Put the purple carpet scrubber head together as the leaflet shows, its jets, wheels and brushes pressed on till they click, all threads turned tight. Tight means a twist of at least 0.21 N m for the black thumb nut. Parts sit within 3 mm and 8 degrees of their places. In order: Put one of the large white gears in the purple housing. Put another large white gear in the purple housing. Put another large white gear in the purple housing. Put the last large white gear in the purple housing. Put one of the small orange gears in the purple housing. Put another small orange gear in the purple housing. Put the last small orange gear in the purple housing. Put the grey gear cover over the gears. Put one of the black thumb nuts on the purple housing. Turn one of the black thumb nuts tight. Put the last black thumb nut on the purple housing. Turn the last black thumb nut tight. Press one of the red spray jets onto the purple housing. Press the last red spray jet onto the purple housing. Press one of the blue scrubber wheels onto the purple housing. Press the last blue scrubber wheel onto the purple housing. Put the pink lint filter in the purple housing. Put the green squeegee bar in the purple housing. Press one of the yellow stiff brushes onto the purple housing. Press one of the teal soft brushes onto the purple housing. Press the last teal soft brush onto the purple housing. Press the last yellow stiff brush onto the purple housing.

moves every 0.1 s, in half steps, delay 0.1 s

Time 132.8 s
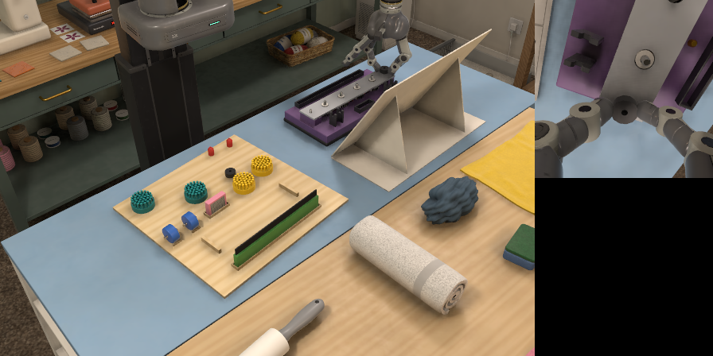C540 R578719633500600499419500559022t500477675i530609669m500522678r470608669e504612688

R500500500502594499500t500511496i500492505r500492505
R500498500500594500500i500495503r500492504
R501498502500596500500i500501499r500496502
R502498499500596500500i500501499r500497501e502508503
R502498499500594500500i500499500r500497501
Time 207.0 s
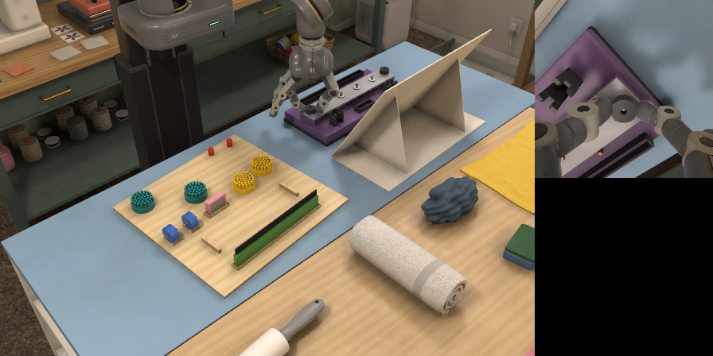C540 R521719585500600500401500516022t500476675i530598675m500521678r470596675e506604671

R501498502500592500500
R503498501500592500500
R503498501500594500500e499500498
R503498501500592500500
R503498501500592500500
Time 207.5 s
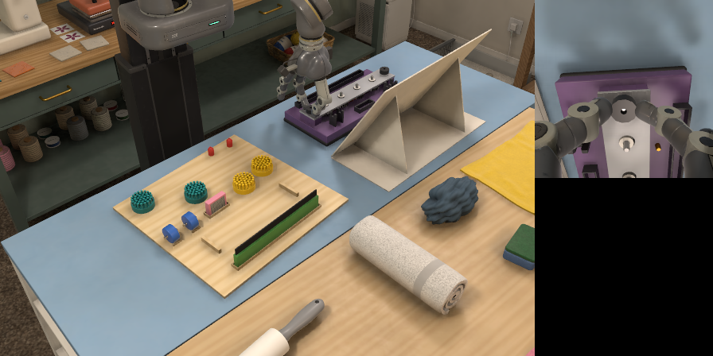C540 R520719585500600500452500588022t500476675i530596676m500521678r470594676e506604671

R502498499500594500500t500506498m500490497e502500499
R502498499500594500500t500501500m500499500
R503498498500584500500t500499500m500501500
R502500499500550500500t500497500m500503500
Rt500496500m500504500
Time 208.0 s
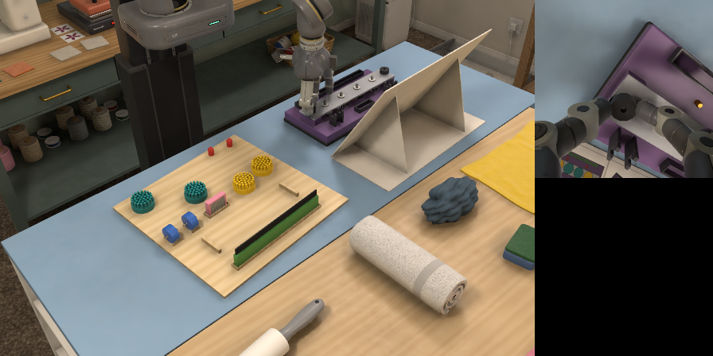C540 R521719585500600500530500596023t500475676i530596676m500522678r470594676e506603671

Rt500496500
Ri500514493m500503500r500514493
Ri500517491r500517491
Ri500519488r500521488
R500500500500490500500i500514490r500514490
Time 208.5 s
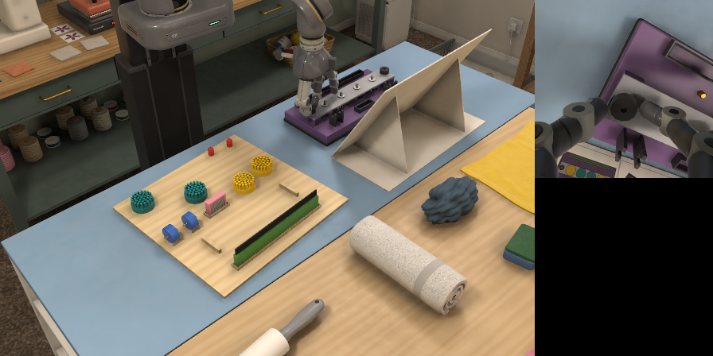C540 R521719585500600500542500591032t500471676i530606671m500527679r470604671e506603671

R500502500500476500500i500512490r500512491
R500504500500452500500i500508493r500509493e502508503
R499502498500424500500i500505496r500506496
R500500500500410500500i500503498r500503498
R500500500500408500500e502504503
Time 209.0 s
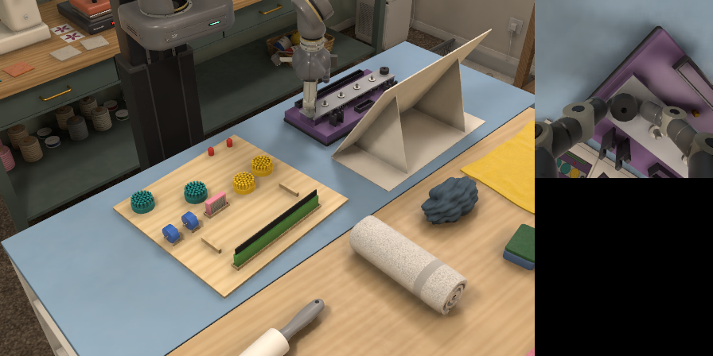C540 R521719585499600500507500600033t500471676i530623658m500527678r470624658e506604671

R498500501500406500500
R498500501499406498500e500504504
R500500500501408497500t500504500m500494499
R500500500500408500500
R500500500500418500500t500504500m500494500e502506503
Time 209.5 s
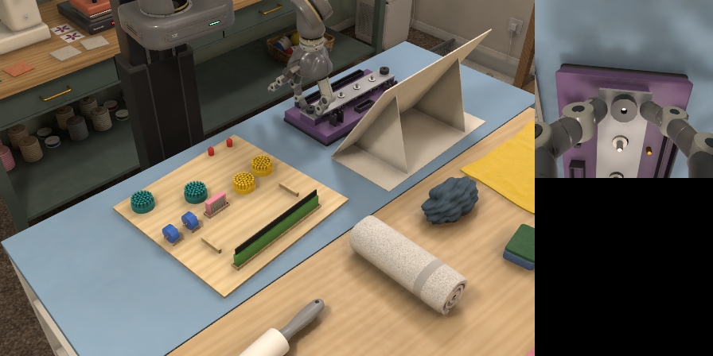C540 R521719585500600500426500567031t500471676i530625657m500526678r470625657e507604671

R500500500500454500500t500504500m500501500
Rt500504500m500501500
Rt500504500
Rt500505498i500499501m500489496r500499501
R498500501500514500500t500515494i500496504m500473489r500496503
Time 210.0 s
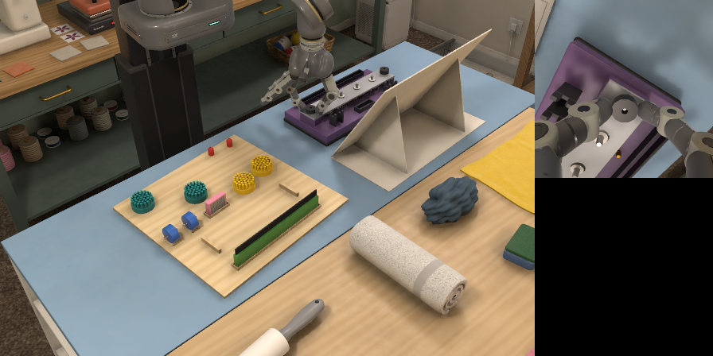C540 R521719585500600500406500534024t500476676i530625657m500524678r470625657e507605672

R498500501500550500500t500524489i500492507m500461481r500492506
R500500500500582500500t500525488i500491507m500461480r500492506
R500500500500596500500t500525488i500492507r500492506e499498498
R500498500500596500500i500492506r500492506
R499498498500564500500t500525489i500492505r500492505
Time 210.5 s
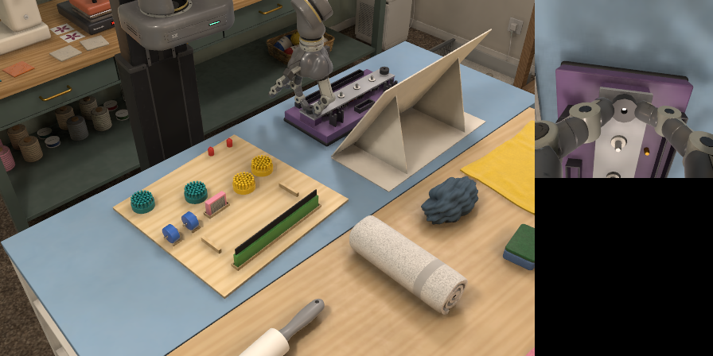C540 R521719585500600500436500577019t500478675i530615665m500521677r470616664e506604671

R499498498500526500500i500492505r500492505
Ri500494504r500492505
Ri500493504r500492505
Rr500492505
Ri500497501r500493503
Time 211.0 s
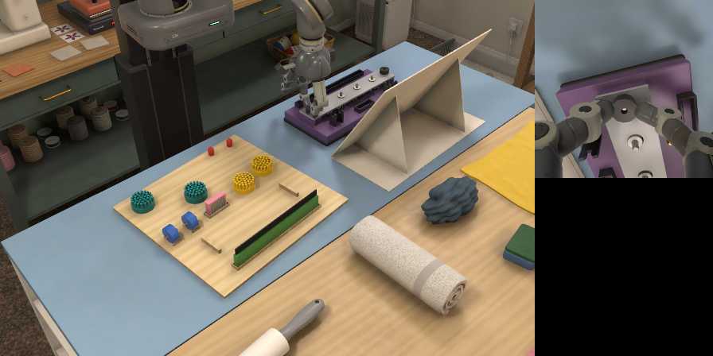C540 R521719585500600500461500592019t500478675i530605672m500521677r470603672e506604671

Ri500497501r500496502
Ri500497501r500498501
R499498498i500495502r500498501
hold
hold
R499498498500542500500e501502502
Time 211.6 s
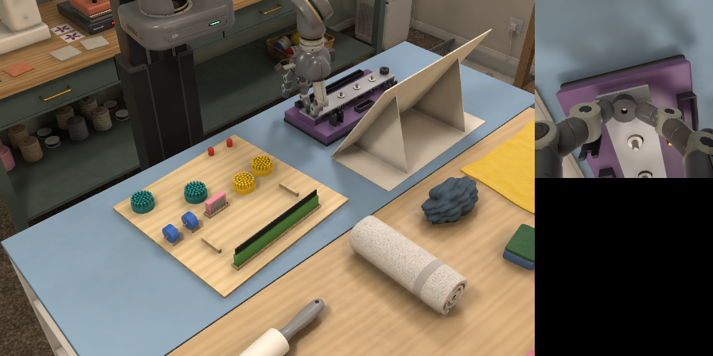C540 R521719585500600500460500592019t500478675i530596676m500521677r470595676e506604671

R499498498500574500500
R499498498500554500500
R499498498500522500500
hold
hold
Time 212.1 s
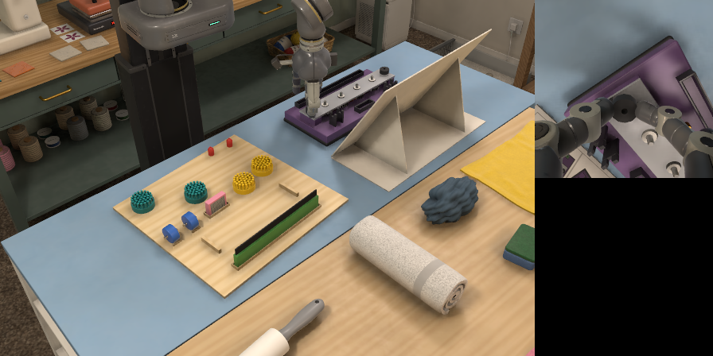C540 R521719585499600501495499600020t500478675i530596676m500521677r470595676e506604670

Rt500519492m500470486
Rt500507498m500489497
Rt500499500m500501500
R500498500t500498500m500501500
Rt500497500m500502500
Rt500496500m500502500
Rt500494500i500514493m500504500r500514492
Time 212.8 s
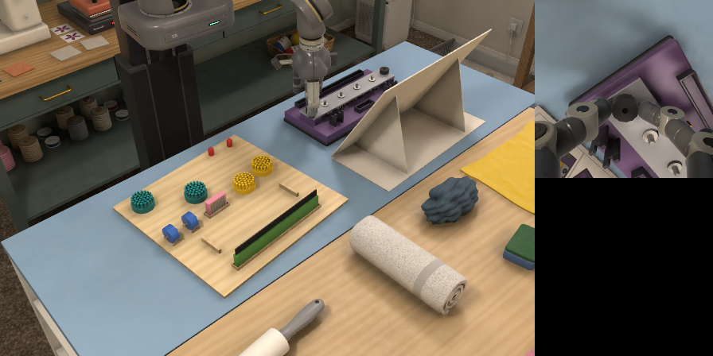C540 R521719585500600500496500600026t500475675i530596676m500525678r470595676e506603670

Ri500517491r500517491
Ri500519488r500517490
Ri500514490r500516489
R500498500i500512491r500512491
R500484500i500508493r500509492
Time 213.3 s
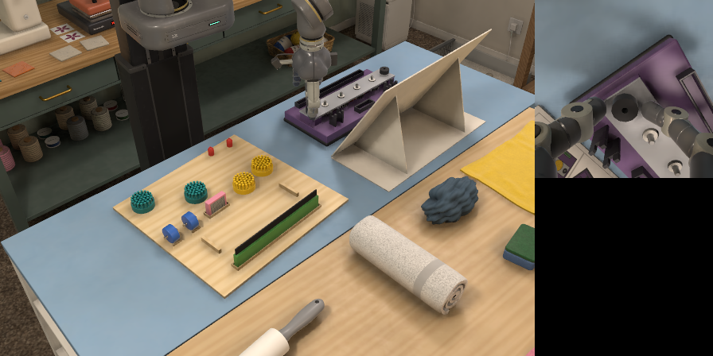C540 R521719585500600500496500600035t500470675i530618663m500528678r470618663e506603671

R496468498t500503501i500505496m500496500r500505495
R477460493502504499500t500502500i500502498m500494499r500503497
R455462488503508501500t500511497i500500499m500482494r500501499e489476493
R430478478504512500500t500503499i500503497m500496499r500505496e495484477
R410496473507518500500t500509497i500501499m500489496r500502498
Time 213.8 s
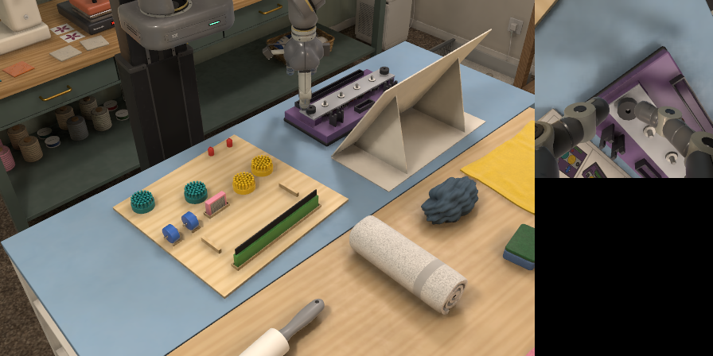C540 R514710583500600502500498600019t500475675i530620661m500517675r470619662e504598670

R403504469507522500500t500497501i500505496m500508503r500505496
R402504467507522500500t500497502r500505496
R401506470507522500500i500505496e505496433
R399506471507522500500i500504496r500503497e505500429
R401506470506522499500i500502498e501500422
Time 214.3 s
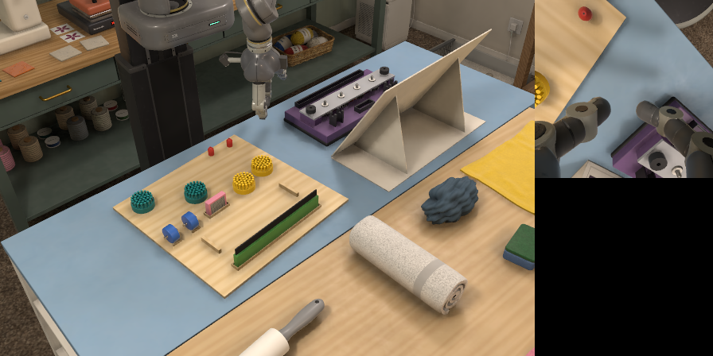C540 R487712574502600509520491597026t500474676i530623659m500523678r470624657e504595655

R405506472506520499500e497504419
R420514477506516499500
R440524483504512500500
R468530490
R491530496
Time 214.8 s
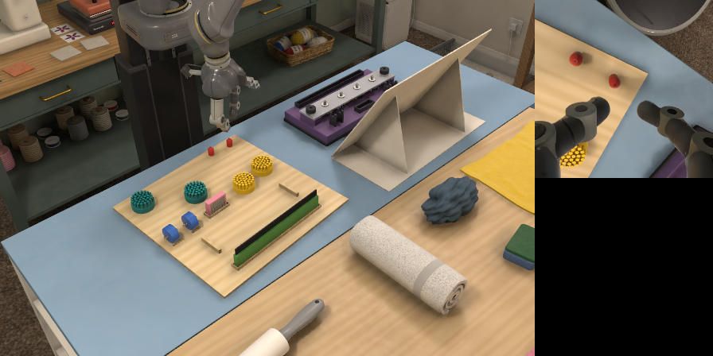C540 R466716568505599514535485593027t500473676i530625657m500524678r470625657e504596633

R500520500
hold
hold
hold
R500518500
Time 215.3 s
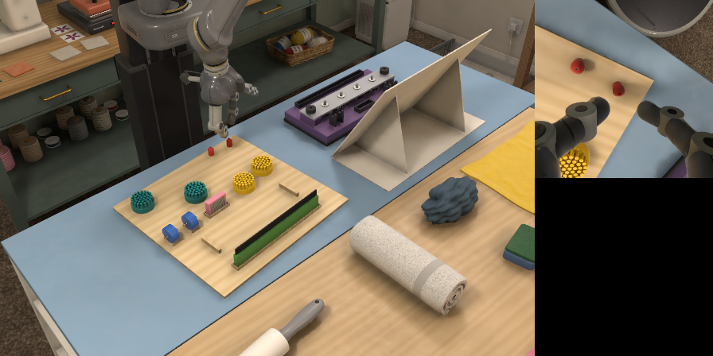C540 R465719567505599513535486593027t500473676i530625657m500524678r470625657e505599630

R500536500
R500542500498502501500e511528488
R498538501e513528490
R498530501e508522490
R499520498e504514491
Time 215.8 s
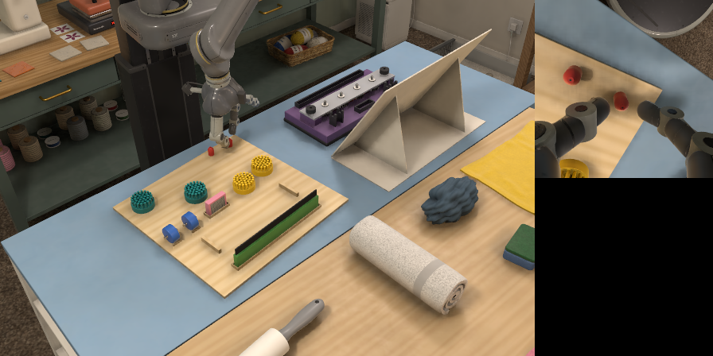C540 R465729568504599513536486592027t500473676i530625657m500524678r470625657e507605628

R500510500e501506494
Re500500500
hold
R500500500t500505500m500497500
Rm500496500
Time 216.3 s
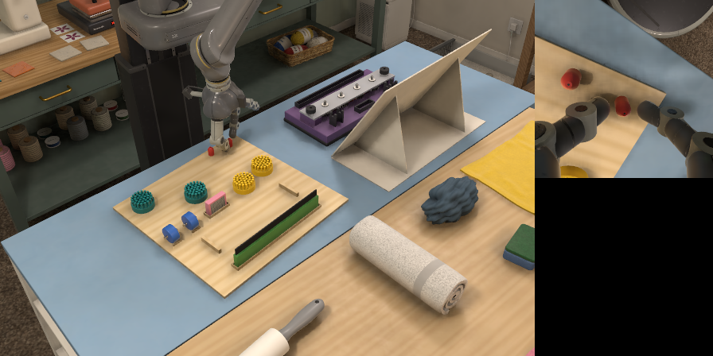C540 R465731568504599513536487592027t500473676i530625657m500524678r470625657e508606626

Rt500505500m500496500
Rt500505500m500496500
Rt500505500m500496500
Rt500505500m500496500
Rt500505500m500496500
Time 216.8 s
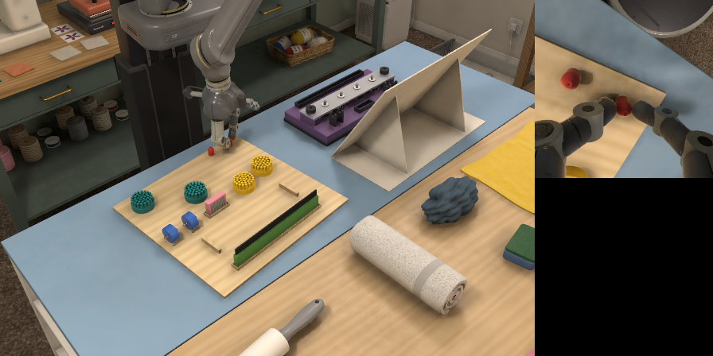C540 R465731568504599513536487592014t500481676i530625657m500518678r470625657e508606626

Rt500504498i500499501m500494498r500499501
Rt500510495i500494505m500483493r500494505
Rt500516492i500493506m500473487r500493506
Rt500517492i500492506m500472487r500492506
Rt500518492i500492506m500472487r500492506
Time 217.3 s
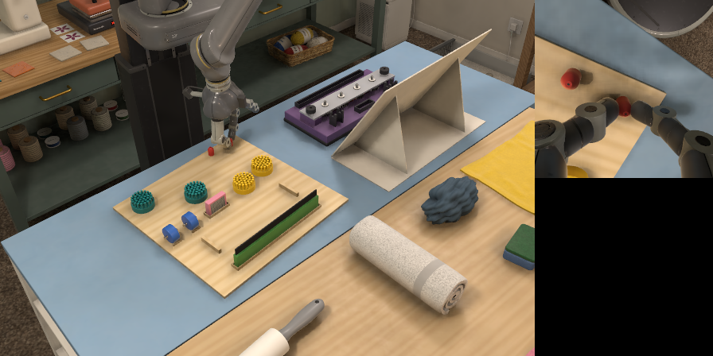C540 R465731568504599513536487592010t500483675i530619662m500516677r470619661e508606626

Ri500492506r500492506
Ri500492505r500492505
Ri500492505r500492505
Ri500492505r500492505
Ri500492505r500492505
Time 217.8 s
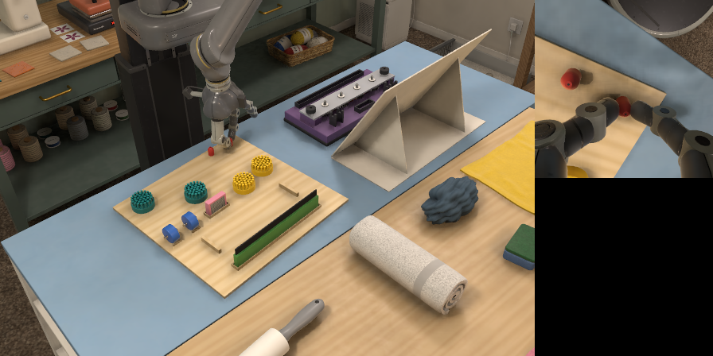C540 R465731568504599513536487592010t500483675i530607670m500516677r470607670e508606626

Ri500492505r500492505
Ri500494503r500493504
hold
hold
R500484500i500498501r500499500
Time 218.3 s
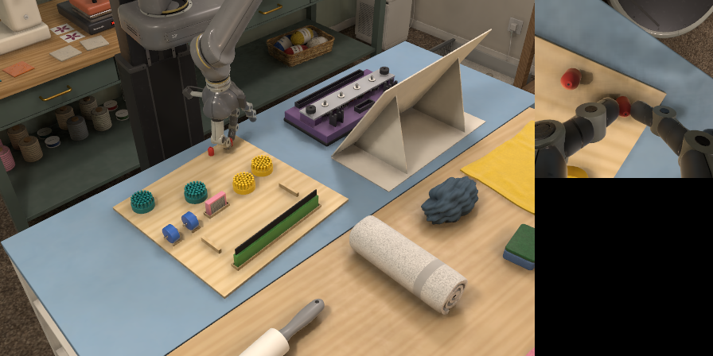C540 R465731568504599513536487592010t500483675i530597675m500516677r470597676e508606626

R504466502
R522458517502502499500
R545462531502504499500i500498500r500498500e497468559
R567472543500506500500e498472577
R582480552502508499500e495472583
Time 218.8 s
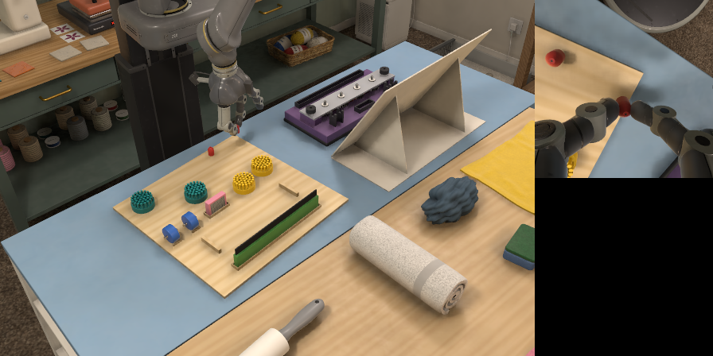C540 R472722572505599513538486592010t500483675i530595676m500516677r470595676e506600635

R587486557503510498500e490476579
R588488558503510498500
R588490558503510498500
R588488558503512498500
R587488557503512498500e483486560
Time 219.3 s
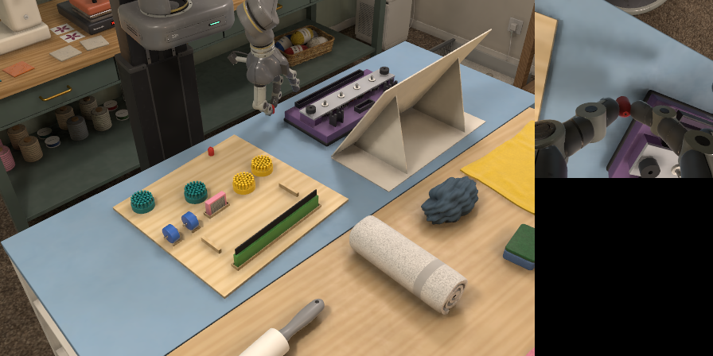C540 R496718589508599514546484587010t500483675i530594676m500516677r470594676e503593656

R587488557503512498500
R587490557503512498500
R587490557503512498500
R587488557503512498500e486496542
R588488558502512496500e488500541
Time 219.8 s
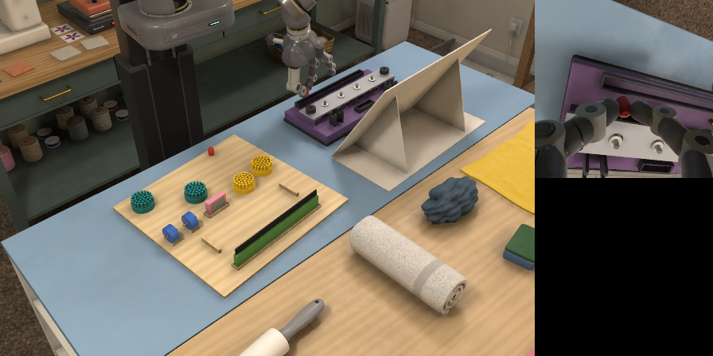C540 R521715605510598515557482580010t500483675i530594676m500516677r470594676e497589671

R588490558502510496500e489500535
R587488557503510498500e490502530
R586490555502510499500
R585496553501508497500
R571508545502506496500
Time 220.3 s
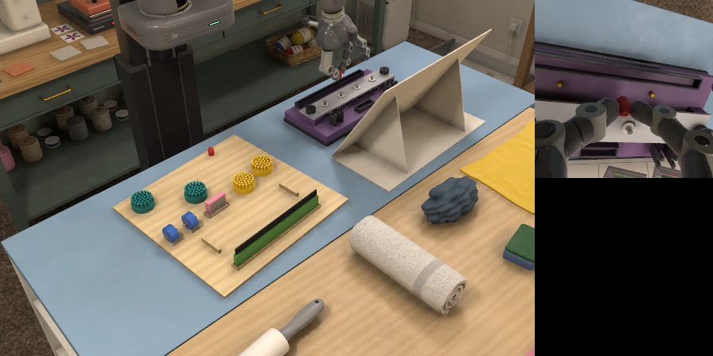C540 R545712621513598515564480574010t500483675i530594676m500516677r470594676e494590681

R552520534502506496500
R527530516
R506534506
R499522498e511516503
R498506497500500500500
